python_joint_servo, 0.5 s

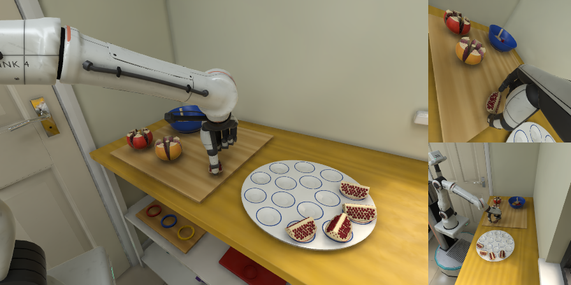R joints -5 5 110 24 59 -93, 561 169 56, -1 -1 -100, 49 87 -1, 48, tips 21 19 177, 21 114 178, 9 62 105, -14 57 94, -31 55 85. Torso joints 333. Base. Camera 282 -365 452, 41 77 -48, 86 -51 -9
arm.servo_j([-0.094, 0.083, 1.915, 0.418, 1.025, -1.616])
arm.gripper.move(0.048)
arm.move_thumb(0.021, 0.019, 0.177)
arm.move_index(0.021, 0.114, 0.178)
arm.move_middle(0.009, 0.062, 0.105)
arm.move_ring(-0.014, 0.057, 0.094)
arm.move_little(-0.031, 0.055, 0.085)
torso.move(0.333)
base.move(0.000, 0.000, 0.000)

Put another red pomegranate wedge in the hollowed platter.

arm.servo_j([-0.094, 0.092, 1.936, 0.446, 0.994, -1.635])
arm.gripper.move(0.035)
arm.move_thumb(0.022, 0.029, 0.176)
arm.move_index(0.022, 0.105, 0.178)
arm.move_middle(0.009, 0.062, 0.102)
arm.move_ring(-0.014, 0.057, 0.091)
arm.move_little(-0.030, 0.056, 0.082)
